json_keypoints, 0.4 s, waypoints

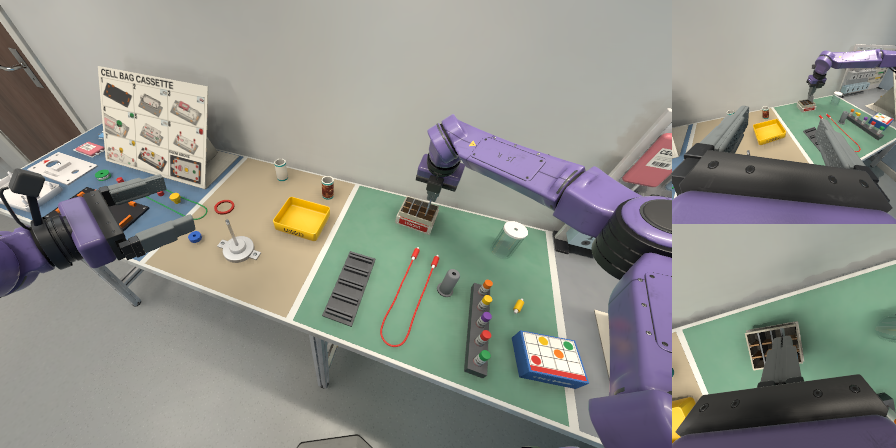R 664 -327 101, 24 -16 -96, -55 -84 0, 1. L 484 212 303, 59 -79 -16, -81 -57 -13, 94. Base. Camera 128 -9 624, 66 -8 -75, -11 -99 0
{"right": {"points": [635.0, -307.2, 216.1, 669.8, -318.1, 101.3, 658.2, -335.7, 101.4]}, "left": {"points": [413.4, 307.3, 322.2, 437.6, 179.4, 295.4, 529.9, 244.6, 310.2]}, "base": [0.0, 0.0, 0.000]}

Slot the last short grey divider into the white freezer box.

{"right": {"points": [630.1, -304.6, 204.3, 669.6, -318.5, 91.4, 658.5, -335.2, 91.3]}, "left": {"points": [412.9, 306.5, 322.0, 437.1, 178.6, 295.1, 529.4, 243.8, 310.0]}, "base": [0.5, 0.0, 0.000]}
